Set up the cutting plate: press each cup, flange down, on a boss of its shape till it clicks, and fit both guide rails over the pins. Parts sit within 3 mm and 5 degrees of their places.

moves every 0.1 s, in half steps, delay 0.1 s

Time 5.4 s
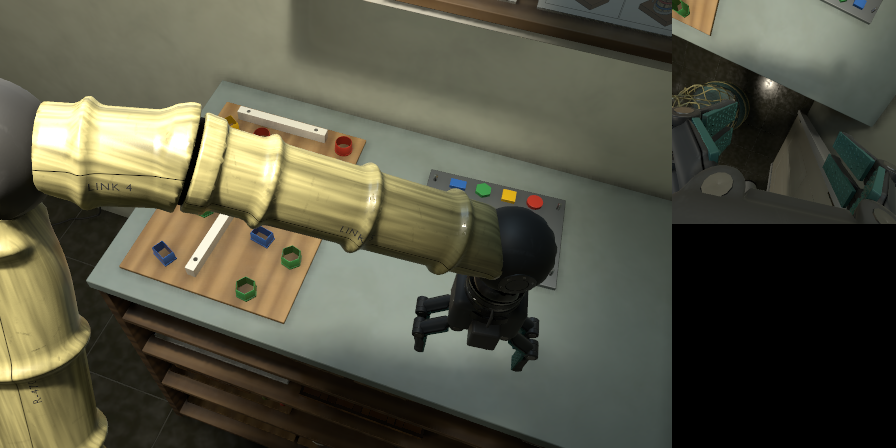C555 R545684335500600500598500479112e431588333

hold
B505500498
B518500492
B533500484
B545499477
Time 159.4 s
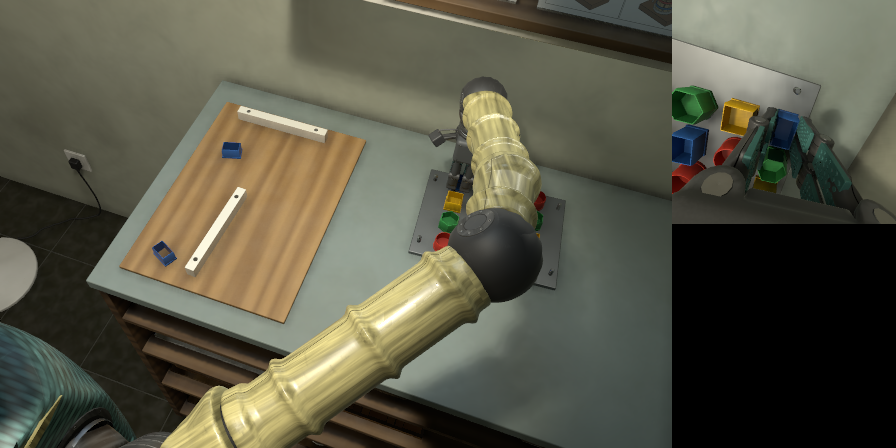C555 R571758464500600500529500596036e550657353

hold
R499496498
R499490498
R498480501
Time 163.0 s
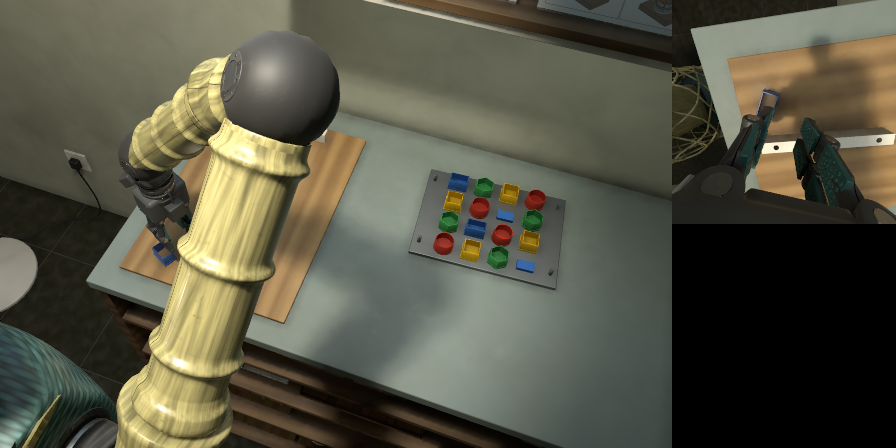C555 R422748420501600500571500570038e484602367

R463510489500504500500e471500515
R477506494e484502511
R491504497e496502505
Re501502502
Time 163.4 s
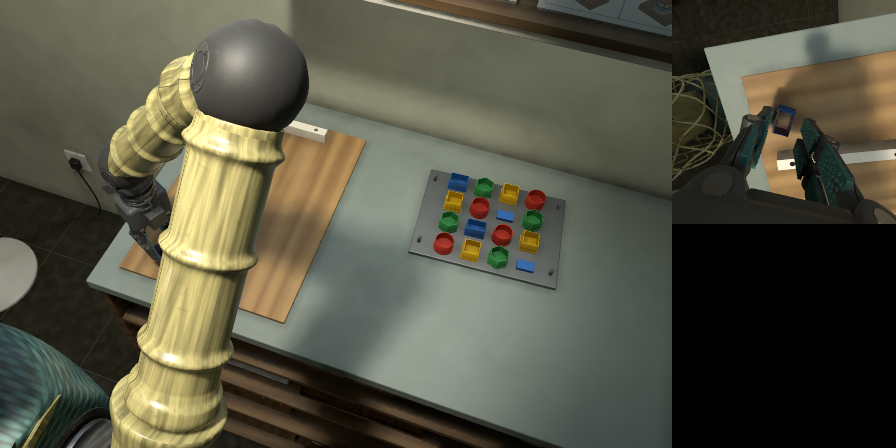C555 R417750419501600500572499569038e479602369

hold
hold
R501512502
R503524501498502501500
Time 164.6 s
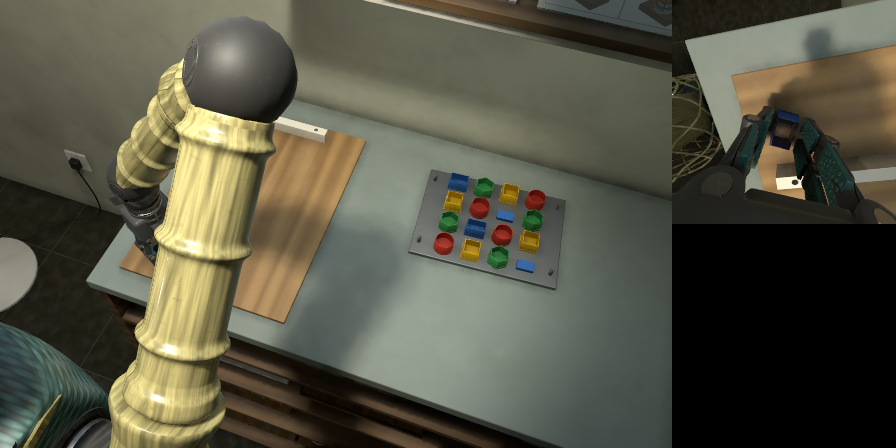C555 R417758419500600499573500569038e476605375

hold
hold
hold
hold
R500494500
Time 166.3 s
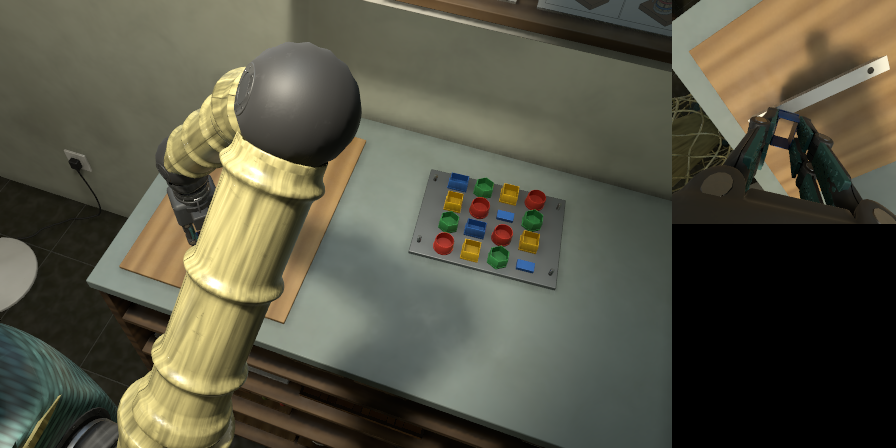C555 R445746418499600500594501535026e494598354

R589498499499538498500
R588498497499536498500
R588498497502536499500e528496463
R590498496502538499500e529498465
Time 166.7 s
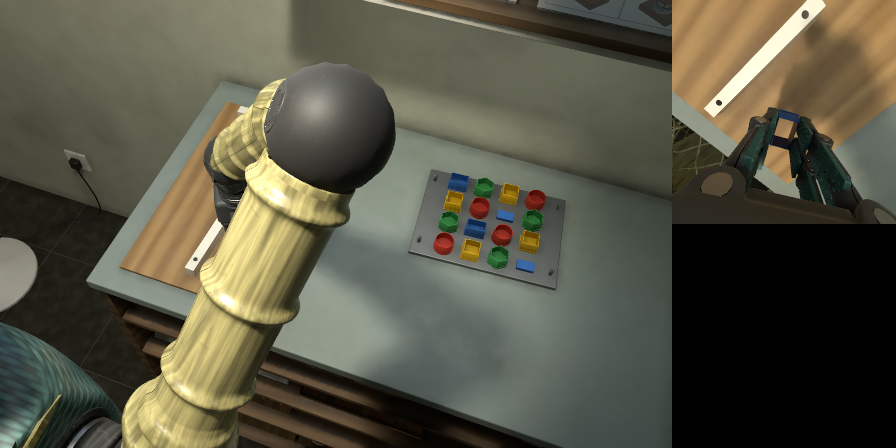C555 R465745417499600500600501507026e501597346

R591498495499538498500e524498468
R590498496499536498500e519500472
R588498500499536498500e518500473
R589498499499538498500e517502476
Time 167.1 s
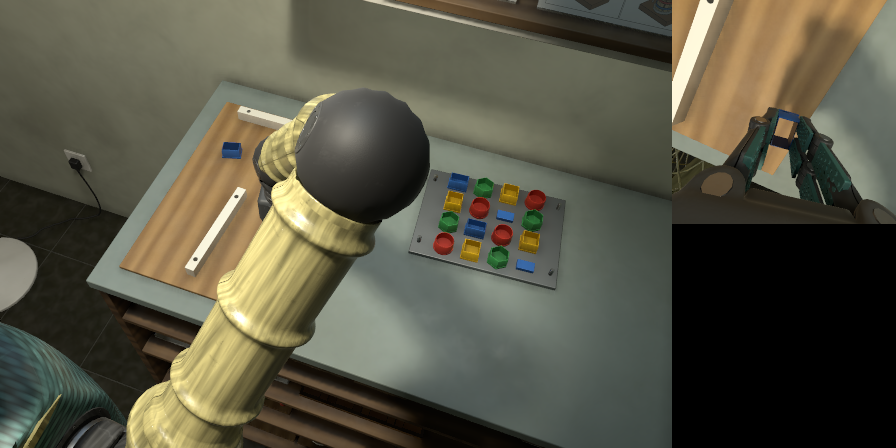C555 R485745416499600500598501479026e507597339

R591498498499538498500e518502477
R590498496502538499500e518502480
R588498497502538499500e516502481
R588498497499536498500e516504484
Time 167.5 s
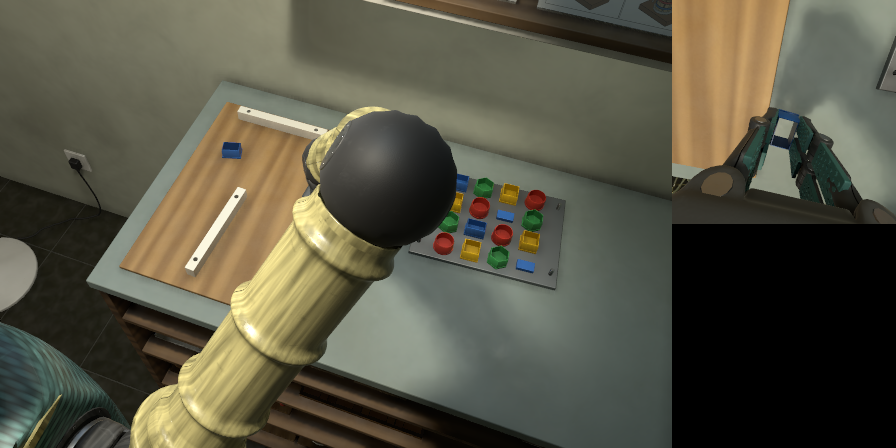C555 R504745415499600500588501452026e513598334

R588500497499536498500e515506487
R588500497499538498500e515506490
R590498496499538498500
R590498496500536500500
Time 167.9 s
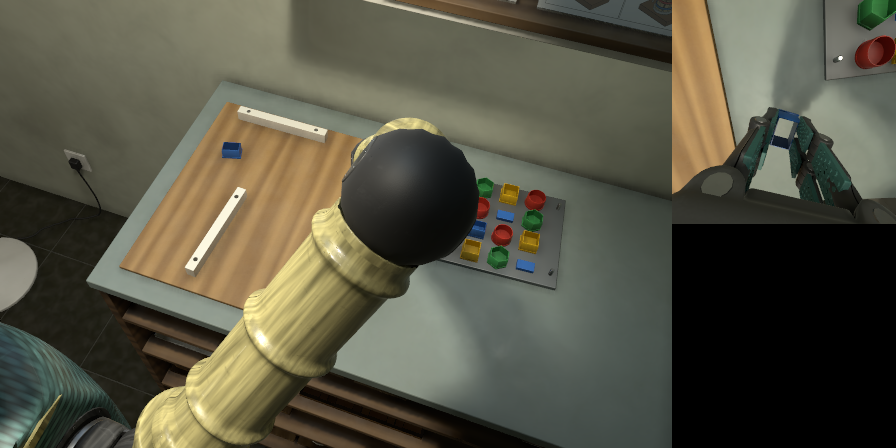C555 R524745414499600500571500430026e517600331

R588498497502536499500
R588500497501538497500e515510497
R588498497499538498500
R588498497500536500500
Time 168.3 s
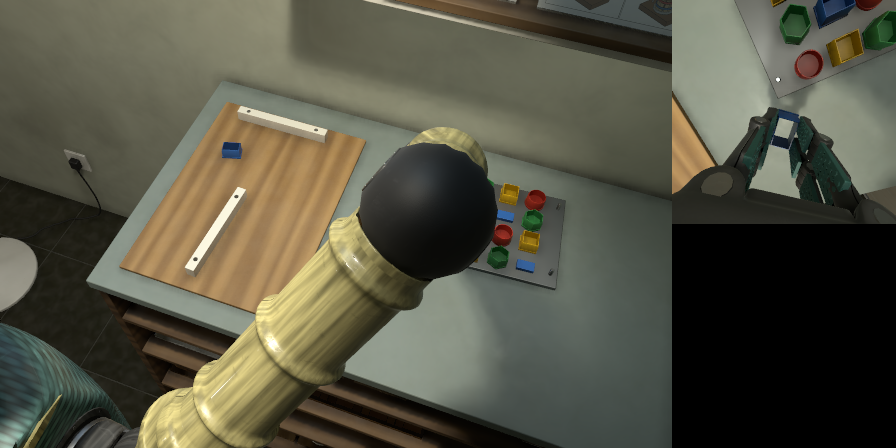C555 R543745414499600500549500413026e521603330

R590498496500536500500
R590498496499538498500
R588498497501538497500e516518509
R588500497501536497500e522522507
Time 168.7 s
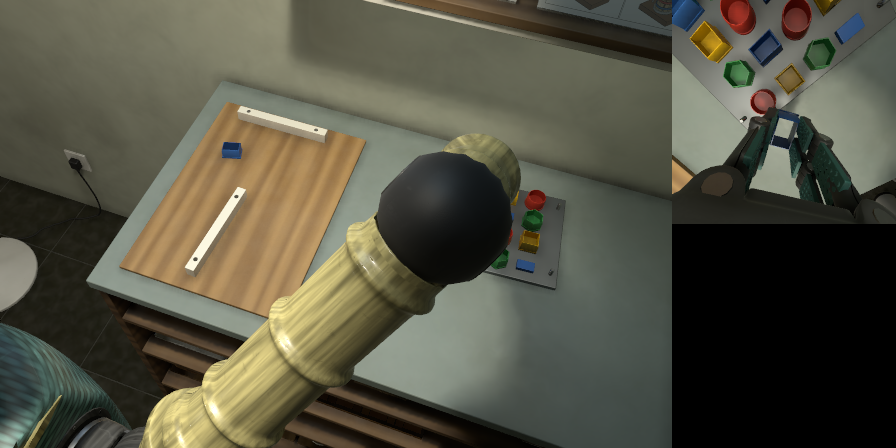C555 R563744413500600500523500403026e525607331

R590504496500536500500
R589506499500538500500
R585510497500538500500
R578512497501532497500
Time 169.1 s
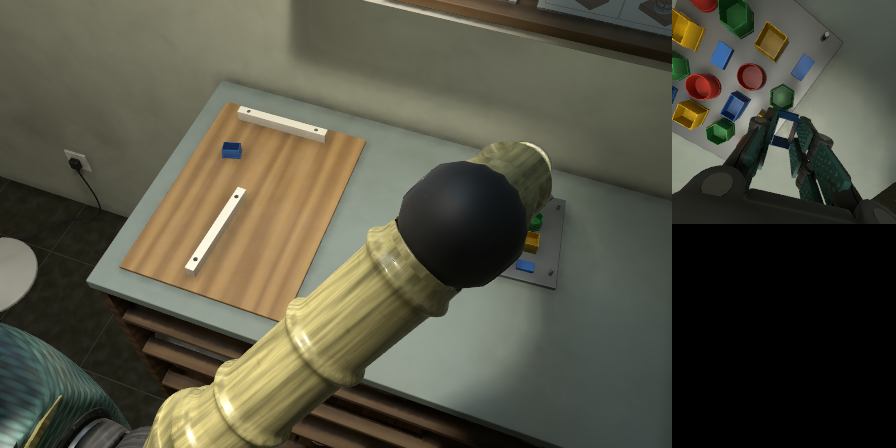C555 R583746412499600500494500400026e530613334

R570514495501528497500e522530514
R557514497500524500500
R545514498500520500500
R533512499501516497500
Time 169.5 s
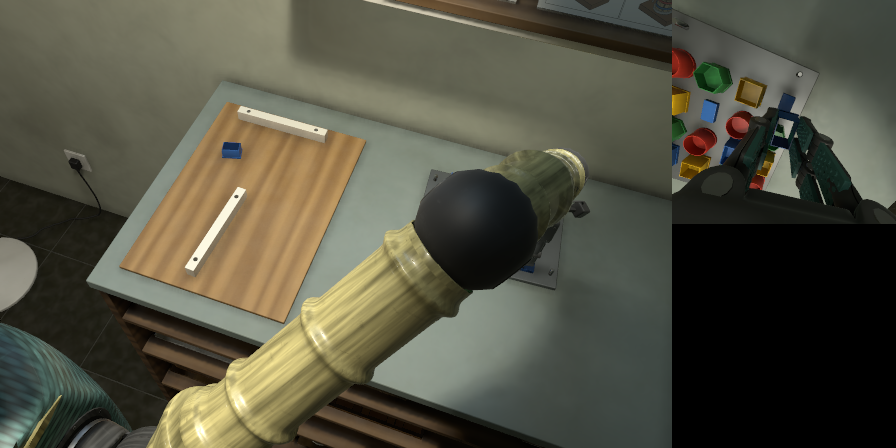C555 R596749412499600500476500403026e535619337

R523508498501510497500
R512502499
R504500499500502500500
hold
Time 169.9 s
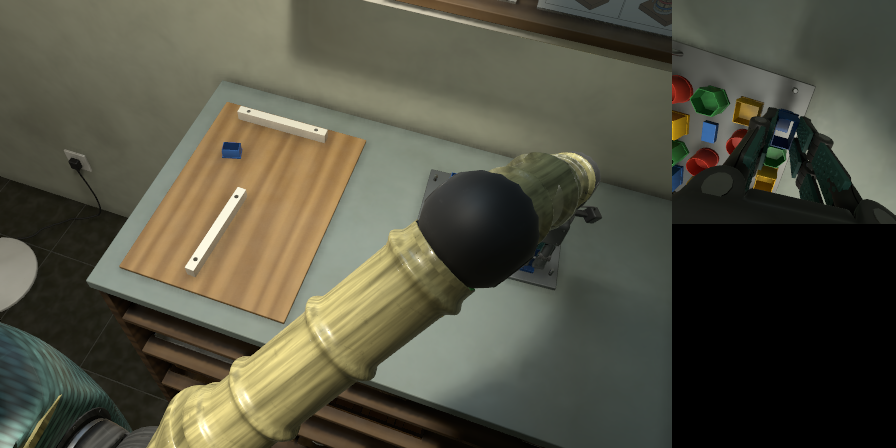C555 R600751411500600500471500404026e536621338

hold
R494506502
R494512502500500500490
R496520501500500500490
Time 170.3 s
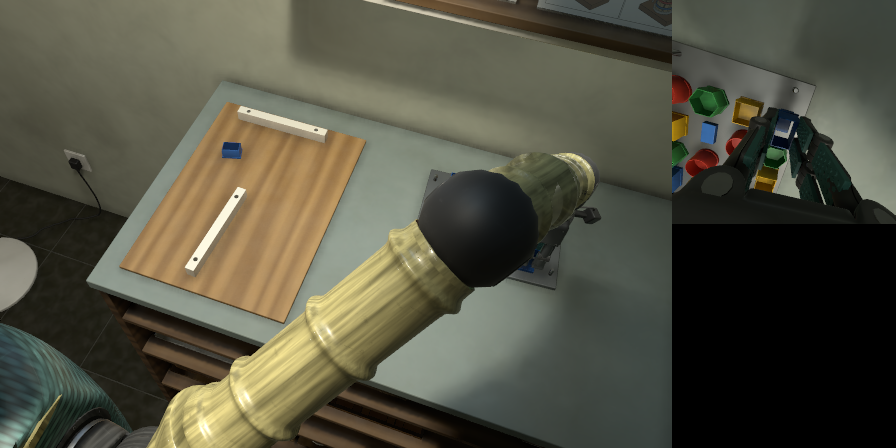C555 R599752412500600500471500404026e536622339

R498520501500500500490
R498516501
R498512501
R497510499
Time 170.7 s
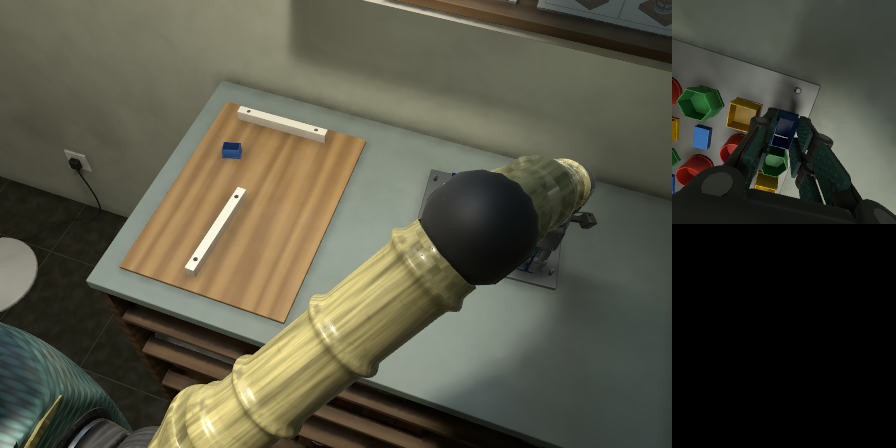C555 R599756412500600500471499404026e536624340

R497510499502500499500
R500516500
R500520500
R498528501
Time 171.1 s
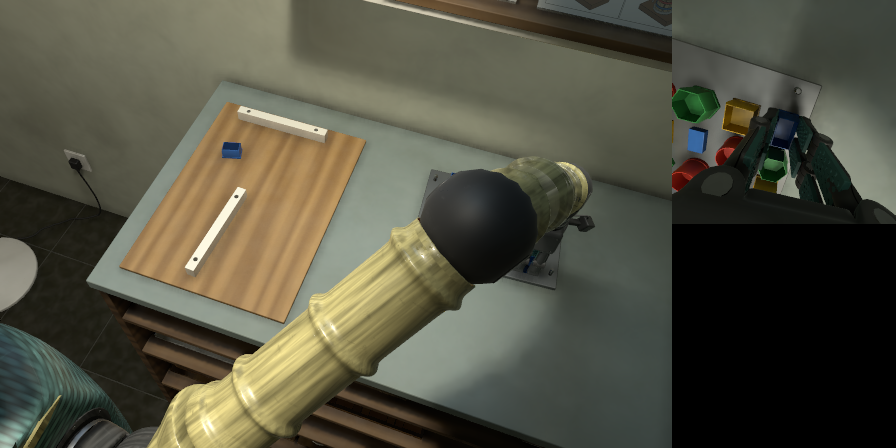C555 R599757412500600500471500404026e537624341

R498538501
R500540500
R500534500
R500516500e507506493
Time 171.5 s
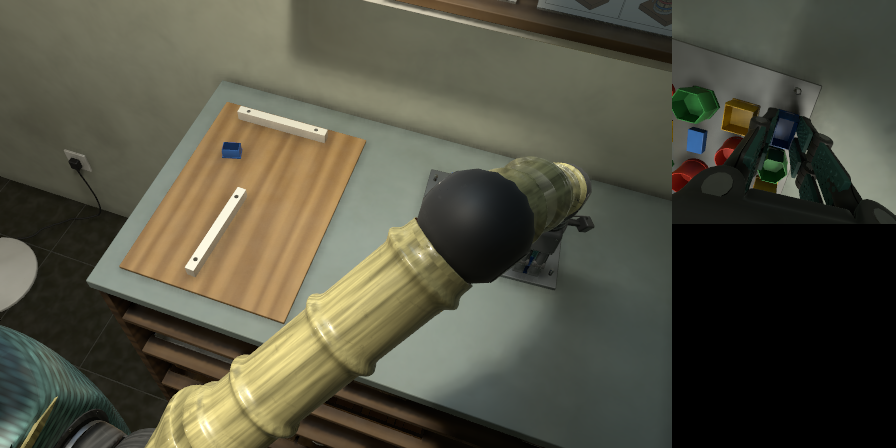C555 R599758412501600500471500404026e537625342

R500500500e504498488
R498496501
R498494501
hold
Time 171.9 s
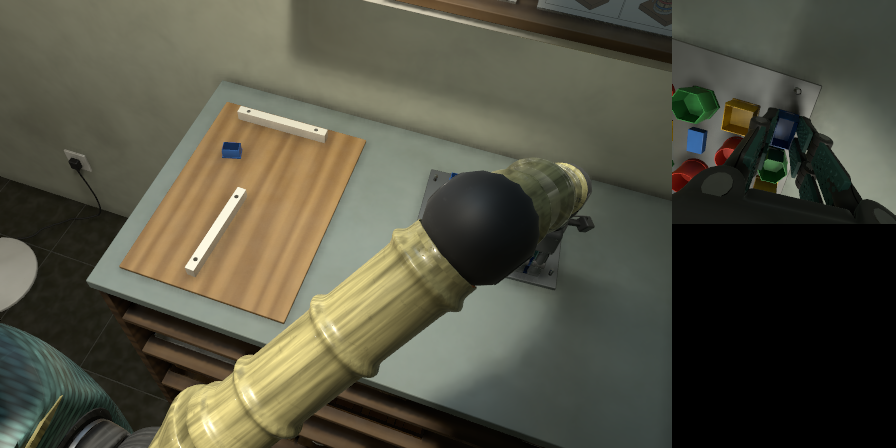C555 R599758412501600500471500404026e537624340

hold
R498494501500500500510
R498494501500500500509
hold
hold
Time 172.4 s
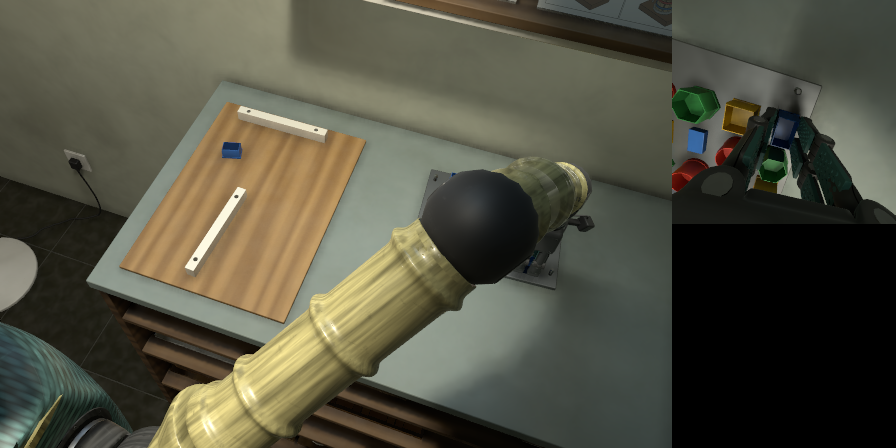C555 R599757412501600500471500404035e537624340

R500498500
R498492501
R497482499
R497470499
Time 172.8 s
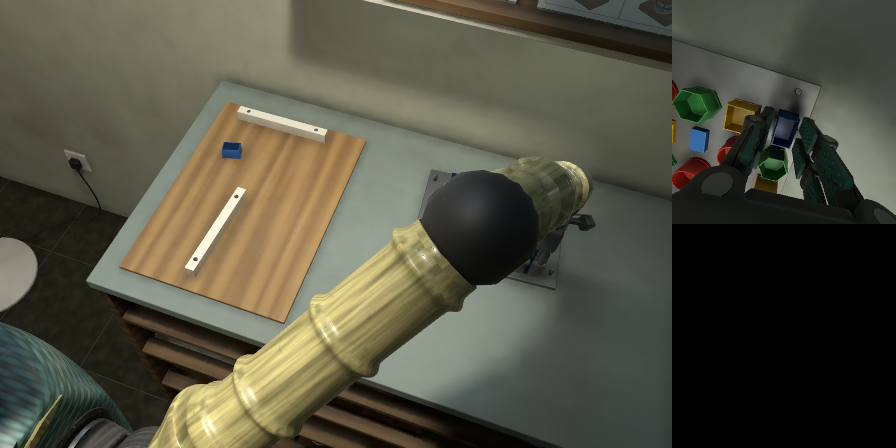C555 R599756412500600500471500404035e536623340

R492464503
R480464509
R459470519498498501503
R442476528e472476509
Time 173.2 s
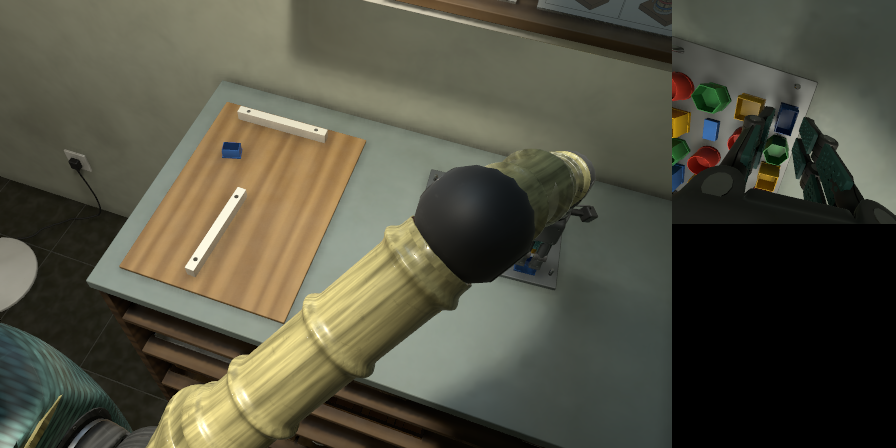C555 R596749413500600500471500404035e532618340

R426484537500496500500
R413488543
R401492547500496500500
R399494548500494500500e454478532
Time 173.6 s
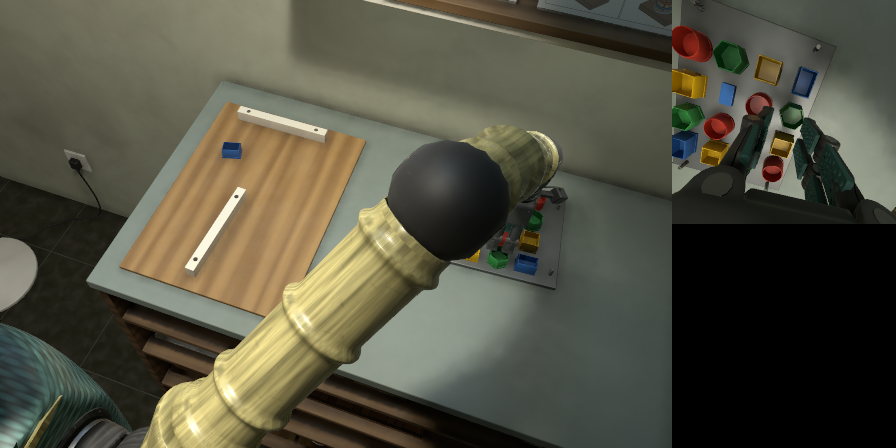C555 R579746421500600500473500404038e523612345

R399496548e458482531
R404496547501496502500
R402498548501496502500
R401498547498496501500
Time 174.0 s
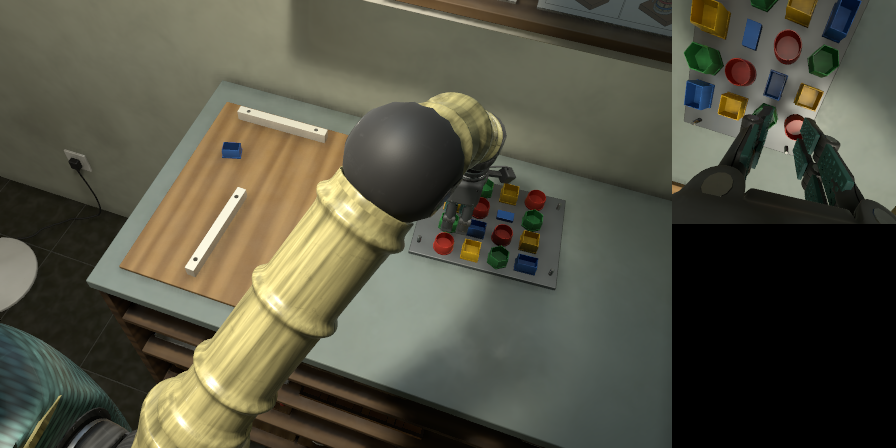C555 R558745432500600500477501403038e512608353

R399496548498496501500e452490536
R402496548501496502500
R404498547501494502500
R404498547
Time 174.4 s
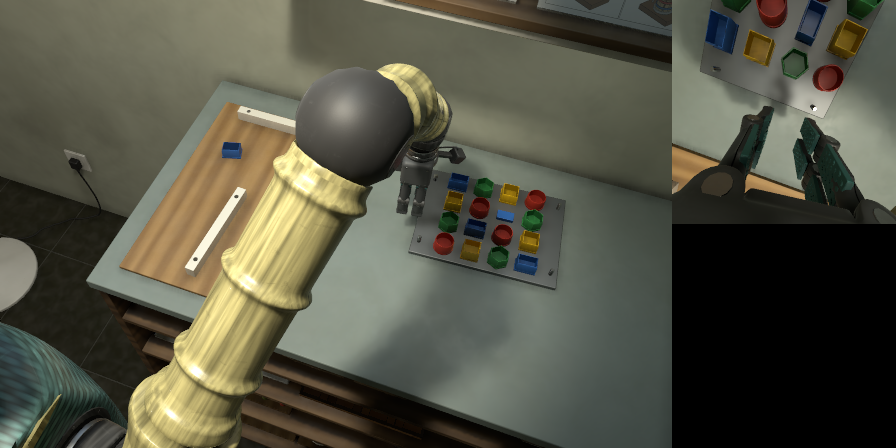C555 R537745442500600500480500402038e501606361

R401498550500496500500e449496535
R401498547500496500500
R403498546501496502500
R404498547501496502500
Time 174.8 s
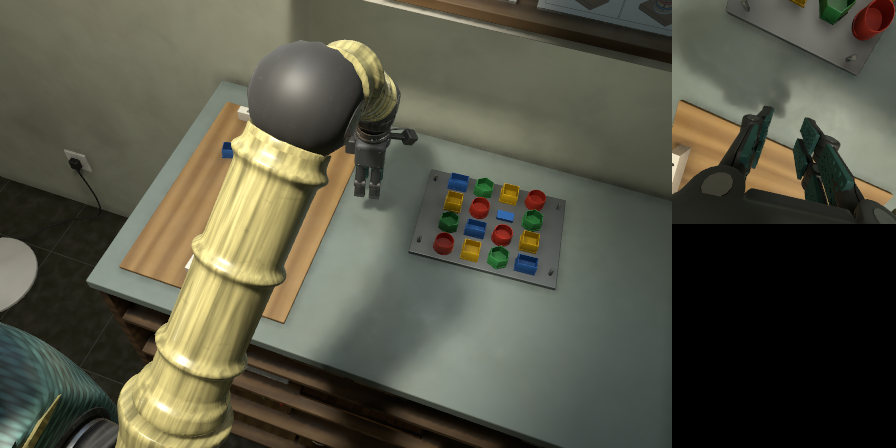C555 R516744453501600500483500401038e489605369

R402498548500496500500e448504534
R402498548500496500500
R404498547501496502500
R404498547501496502500
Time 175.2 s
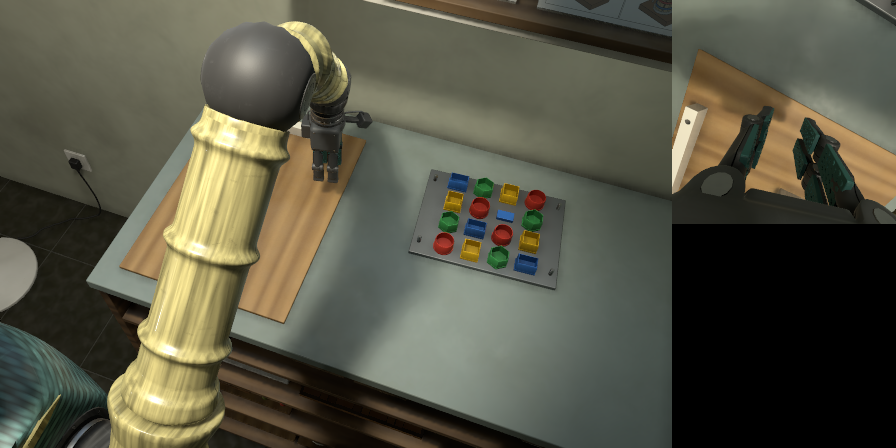C555 R495744464501600500486500401038e476606376

R402500548500494500500
R402502548e448514531
R403504546500496500500
R404506547501496502500
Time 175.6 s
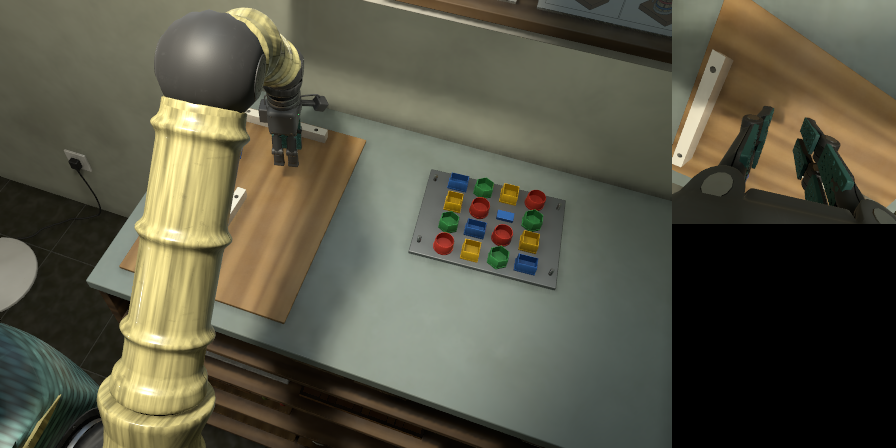C555 R473744474501600500489500401038e463609383

R407510545501496502500
R418514540501496502500
R431514533
R443516527500498500500
